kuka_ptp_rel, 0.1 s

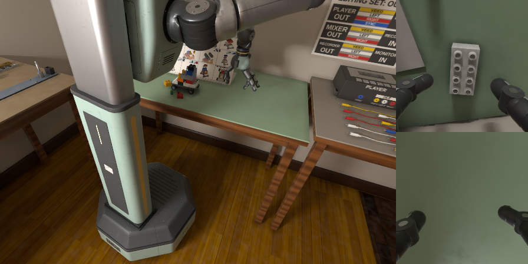R joints 115 45 -127 119 -65 6 -110, 461 -242 816, 0 0 -100, -1 -100 0, 76, tips 0 -48 145, 23 103 129, 0 46 146, -23 103 129. L joints 99 30 -122 58 -69 21 25, 662 328 788, 0 -2 -100, 9 100 -2, 60, tips 0 39 145, 23 -102 129, 0 -38 147, -23 -103 129. Torso joints 631. Base. Camera -510 -574 1299, 68 37 -63, 52 -85 7

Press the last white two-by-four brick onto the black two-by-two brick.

R: GRIP(76.3)
L: GRIP(60.4)
